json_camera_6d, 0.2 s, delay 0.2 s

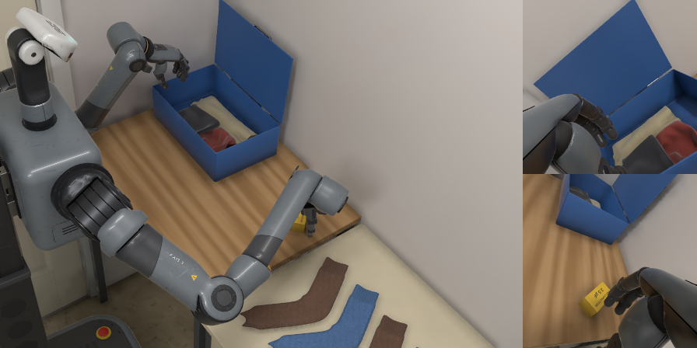R 120 118 1779, -6 72 69, -3 -69 72, 55, tips 17 11 124, 27 83 125, 6 83 124, -16 83 121. L -244 -262 1963, 7 63 77, -78 51 -35, 34, tips 17 -21 123, 26 -72 125, 6 -72 124, -15 -72 121. Base. Camera 2242, 7 -71 -70
{"right": {"position": [0.120, 0.118, 1.779], "rotation": [-0.997, -0.021, -0.068, -0.035, -0.689, 0.724], "gripper": 0.055, "thumb": [0.017, 0.011, 0.124], "index": [0.027, 0.083, 0.125], "middle": [0.006, 0.083, 0.124], "ring": [-0.016, 0.083, 0.121]}, "left": {"position": [-0.244, -0.262, 1.963], "rotation": [0.621, 0.580, -0.527, -0.781, 0.514, -0.355], "gripper": 0.034, "thumb": [0.017, -0.021, 0.123], "index": [0.026, -0.072, 0.125], "middle": [0.006, -0.072, 0.124], "ring": [-0.015, -0.072, 0.121]}, "base": [0.000, 0.000, 0.000]}

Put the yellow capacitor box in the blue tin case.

{"right": {"position": [0.117, 0.108, 1.787], "rotation": [-0.968, -0.202, 0.146, 0.243, -0.639, 0.730], "gripper": 0.058, "thumb": [0.017, 0.010, 0.124], "index": [0.027, 0.084, 0.125], "middle": [0.006, 0.085, 0.124], "ring": [-0.016, 0.084, 0.121]}, "left": {"position": [-0.244, -0.262, 1.963], "rotation": [0.621, 0.580, -0.527, -0.781, 0.514, -0.355], "gripper": 0.035, "thumb": [0.017, -0.021, 0.123], "index": [0.026, -0.072, 0.125], "middle": [0.006, -0.072, 0.124], "ring": [-0.014, -0.073, 0.121]}, "base": [0.000, 0.000, 0.000]}
